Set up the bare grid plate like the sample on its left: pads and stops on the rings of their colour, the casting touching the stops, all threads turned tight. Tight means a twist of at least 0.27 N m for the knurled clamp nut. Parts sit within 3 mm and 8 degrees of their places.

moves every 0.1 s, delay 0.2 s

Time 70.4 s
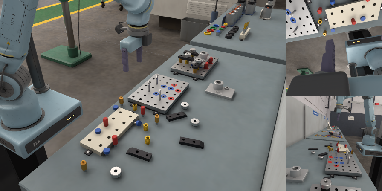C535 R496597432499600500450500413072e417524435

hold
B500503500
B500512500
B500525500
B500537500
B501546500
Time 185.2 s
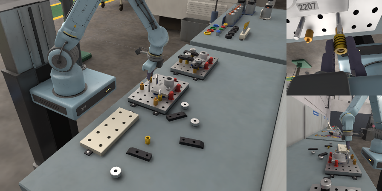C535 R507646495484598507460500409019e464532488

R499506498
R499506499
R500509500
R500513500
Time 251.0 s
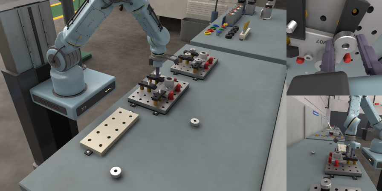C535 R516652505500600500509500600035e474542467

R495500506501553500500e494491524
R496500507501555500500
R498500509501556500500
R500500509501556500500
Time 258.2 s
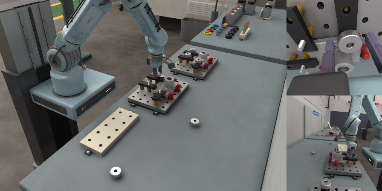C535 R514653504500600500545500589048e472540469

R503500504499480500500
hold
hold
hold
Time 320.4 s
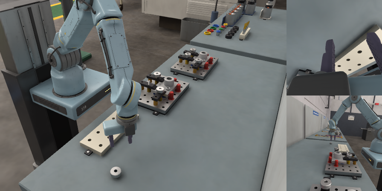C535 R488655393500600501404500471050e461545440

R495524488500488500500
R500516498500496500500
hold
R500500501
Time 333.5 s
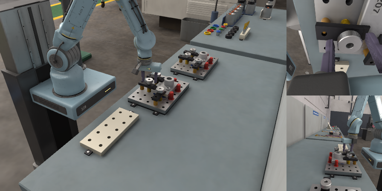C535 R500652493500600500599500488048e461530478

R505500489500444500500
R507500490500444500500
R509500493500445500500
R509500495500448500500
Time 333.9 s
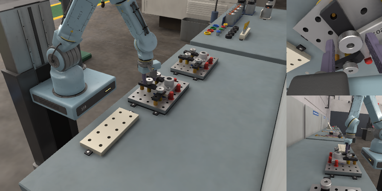C535 R502652488500600500574500567048e461533467

R508500499500457500500
R506500503500468500500
R504500503500481500500
hold
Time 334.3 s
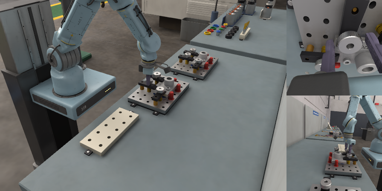C535 R505652486500600500518500598048e463537458

hold
hold
R500500500500501500460
R500500500500500500460
R500500500500500500460
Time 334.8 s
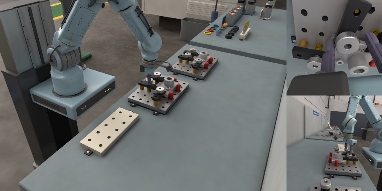C535 R506652487500600500501500600048e463538456

R500500500500500500463
hold
R500500498
R499500498499506500500
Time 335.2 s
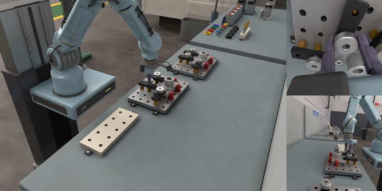C535 R506652488500600500501500600035e464538457

R497500500499517500500
R496500501500530500500
R494500503500543500500
R494500505500551500500
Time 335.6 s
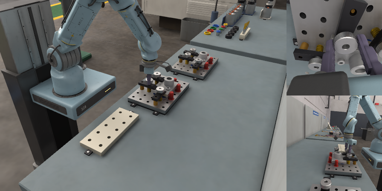C535 R505652488500600500513500599035e463537458

R494500506500555500500
R496500508500555500500
R498500509500555500500
R500500510500556500500e500495527
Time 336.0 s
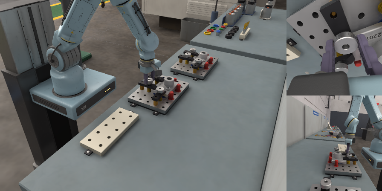C535 R503652489500600500576500565035e462533467

R502500510500556500500e501496527
R504500509501556499500
R506500509501555499500
R508500508500556499500
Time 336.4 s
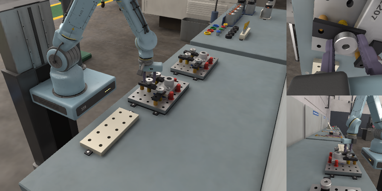C535 R502652493499600499599501486035e462531478

R510500506500556499500
R511500504501556499500
R511500502501556499500
R512500500500555499500
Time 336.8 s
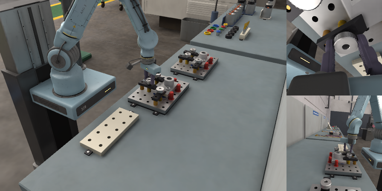C535 R504652496499600499554500416035e463531487

R511500498500555499500
R511500496500556499500
R510500494500556499500
R509500493500556499500
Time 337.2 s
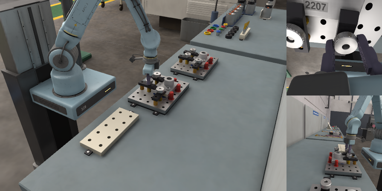C535 R507652496499600500483500401035e464532494

R507500491500556499500
R505500491500555499500
R503500490500556499500
R501500490500556499500
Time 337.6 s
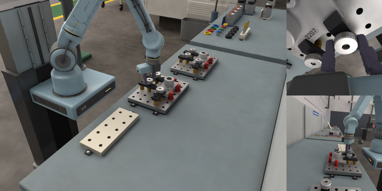C535 R510652494499600500410499457035e466533501

R499500490500556500500
R497500491500556500500
R495500493500555500500
R493500494500556500500
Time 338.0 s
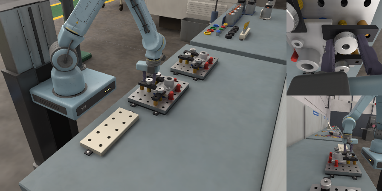C535 R510652490499600500409499541035e466535508

R492500496500556500500
R492500498500556500500
R492500500500555500500
R492500501500551500500
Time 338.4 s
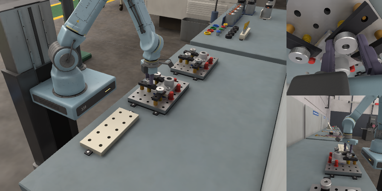C535 R508652488499600500460500592035e466537517

R494500502500541500500
R497500502500527500500
R499500501500513500500
R500500501
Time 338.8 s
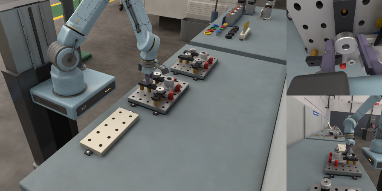C535 R504652488500600500543500590035e466541528

hold
hold
R500500500500499500513
hold
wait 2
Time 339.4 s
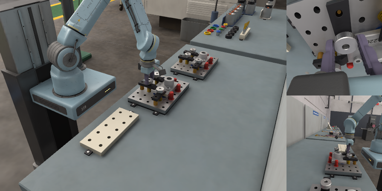C535 R504652488500600500553500585035e466542530

hold
hold
hold
hold
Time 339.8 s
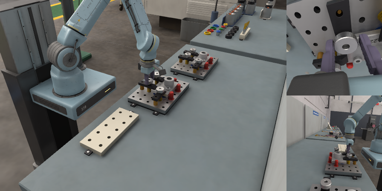C535 R504652488500600500553500585039e466542529

R501500499500496500500
R501500496500485500500
R503500493500471500500
R507500494500457500500
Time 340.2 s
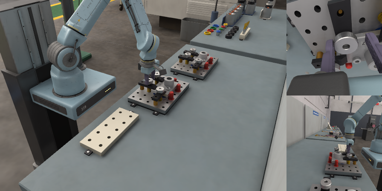C535 R504652488500600500548500588048e466542529

R510500498500449500500
R511500501500445500500
R511499503500444500500
R510500505500445500500
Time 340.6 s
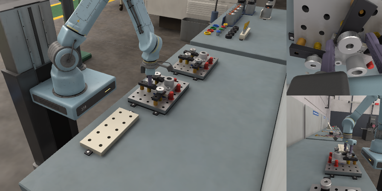C535 R506653486500600500493500600048e467539520

R509500507500445500500
R507500509500444500500
R505499511500444500500
R502500512500445500500
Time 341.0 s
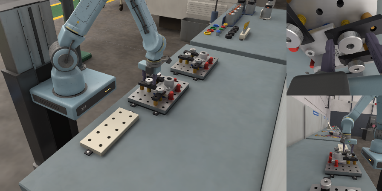C535 R511653489500600500414500551048e467536510

R500500511500445500500
R497500511500444500500
R495500510500445500500
R493500509500445500500
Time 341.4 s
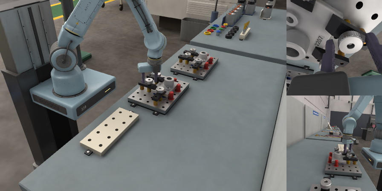C535 R512652494500600500405500469048e467534503

R491500507500444500500
R490500505500444500500
R489500503499445500500
R489500501499445500500
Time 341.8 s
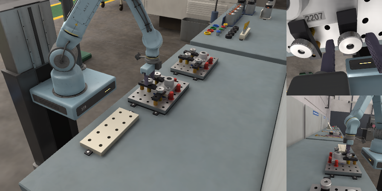C535 R508652497499600500461500408048e465532497

R489500499500445500500
R490500496500445500500
R490500494500444500500
R492500492500444500500
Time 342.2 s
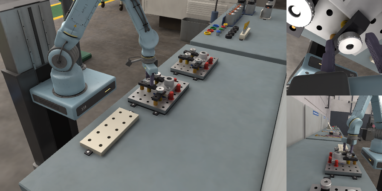C535 R504652497499600500543500410048e463531489

R494500490500444500500
R495500489500444500500
R498500489500445500500
R501501489500445500500
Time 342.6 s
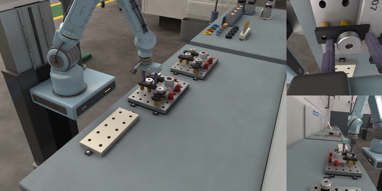C535 R500652494500600500597500474048e462531480

R503501489500445500500
R505500489500444500500
R507500491500445500500
R509500493500446500500
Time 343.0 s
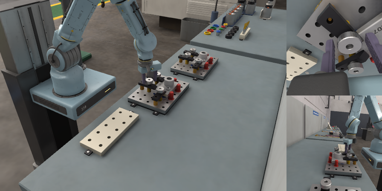C535 R501653489500600500583500555048e462532469

R509500496500449500500e504509482
R508500500500459500500
R506500503500472500500
R503501502500486500500
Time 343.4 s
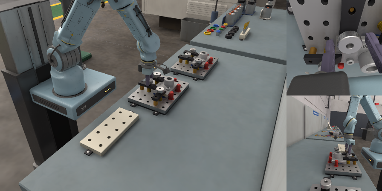C535 R505652487500600500520500598048e463536459

hold
hold
hold
R500499500500500500460
R500499500500500500460
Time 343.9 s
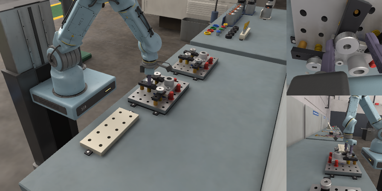C535 R506653487500600500502500600048e464538457

R500500500500500500460
R500500500500500500463
hold
hold
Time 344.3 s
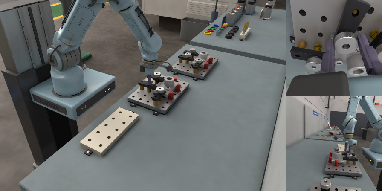C535 R506652488500600500501500600036e464538457

R500500499500504500500
R498500500499515500500
R496500501499527500500
R495501503500540500500
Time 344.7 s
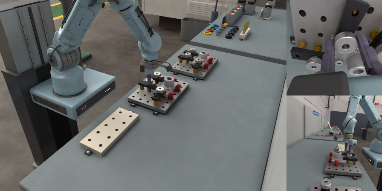C535 R506652488500600500502500600035e464538457

R494501504500550500500
R494500506500555500500
R496500507500556500500
R498500508500555500500
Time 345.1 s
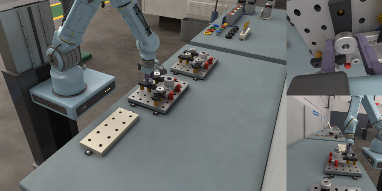C535 R504652488500600500548500588035e463535464

R499500509500555500500
R501500510501556500500
R503500509501556500500
R506500509500556500500
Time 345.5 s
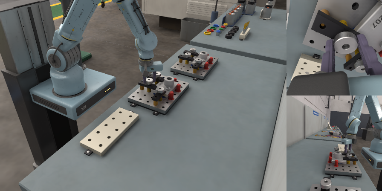C535 R502653492499600499599501512035e462532474

R507500508500556499500
R509500506500556499500
R510500505500556499500
R511500503500556499500
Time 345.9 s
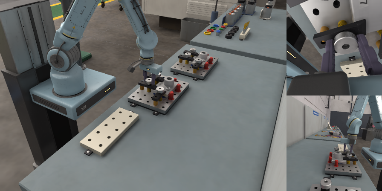C535 R503653495499600500574500433035e463531483

R511500501500555499500
R511500499500556499500
R511500497500556499500
R510500495500555499500
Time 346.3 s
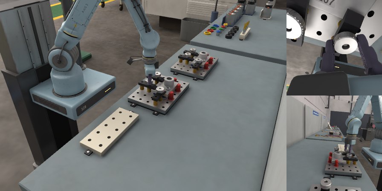C535 R505653496499600500508500400035e464531491

R509500494500556500500
R507500492500556500500
R505500491500556499500
R503500491500555499500
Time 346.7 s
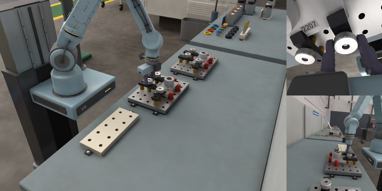C535 R509653495499600500423499436035e466533499

R501500491500555500500
R499500491500556500500
R497500491500556500500e501506522
R496500492500556500500e501507523
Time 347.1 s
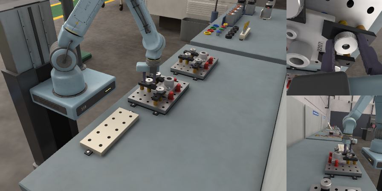C535 R510653491499600500401499515035e466534505

R494500494500556500500
R493500496500556501500
R492500497500556501500
R492501499500556500500
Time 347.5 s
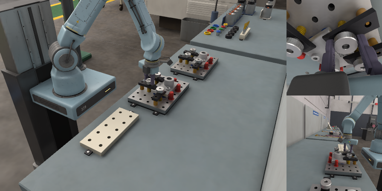C535 R508653488500600500447500585035e466537514

R492501501500553500500
R494500502500543500500
R496500502500530500500
R498500501500516500500
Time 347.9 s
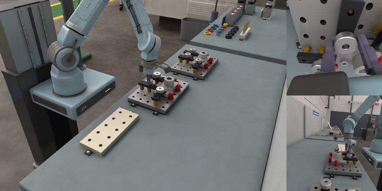C535 R505653488500600500527500596035e466541525

hold
hold
R501500500500499500513
hold
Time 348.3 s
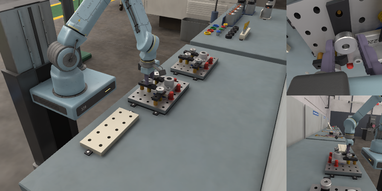C535 R504653488500600500553500585035e466543530

hold
hold
R500500500500498500500
R501500497500487500500
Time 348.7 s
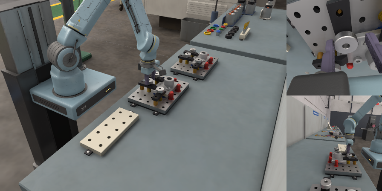C535 R504653488500600500553500585048e466543530

R502500494500474500500
R506499494500460500500
R509499497500449500500
R511500500500444500500
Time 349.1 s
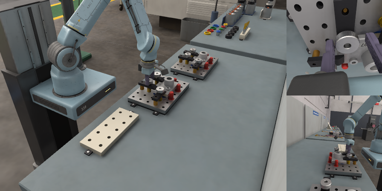C535 R504653487500600500535500594048e466541526

R512500502500445500500
R511500505500445500500
R509500507500444500500
R507500509500444500500
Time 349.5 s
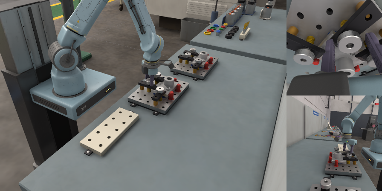C535 R509653487499600500456500590048e467538515

R505500510500444500500
R502500511500445500500
R500500512500445500500
R498499511500445500500
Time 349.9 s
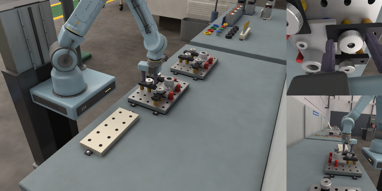C535 R512653490499600500407500536048e467535507

R496500510500444500500
R493500509500444500500
R492500508500445500500
R490500506500445500500
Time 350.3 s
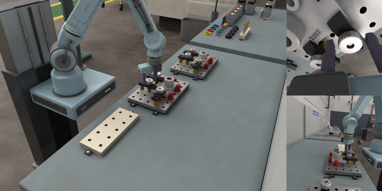C535 R511653495499600500412500453048e466534501

R489500504500445500500
R489500501500444500500
R489500499500445500500
R489500497500445500500
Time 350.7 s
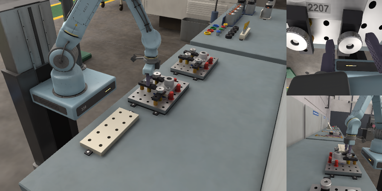C535 R507653498499600500477500403048e464532494

R490500494500444500500
R491500492500444500500
R493500491500444500500
R496500489500445500500
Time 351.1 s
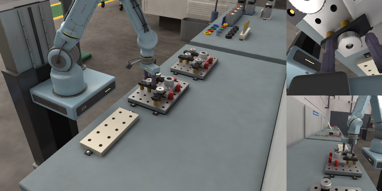C535 R502653497499600500566501425048e463531485

R498501488500445500500
R500501488500444500500
R502500489500444500500
R505500490500446500500
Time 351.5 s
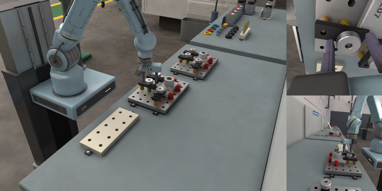C535 R500653492499600500600501501048e462531475

R507500491500447500500
R508500493500448500500
R509500495500448500500
R509500499500456500500
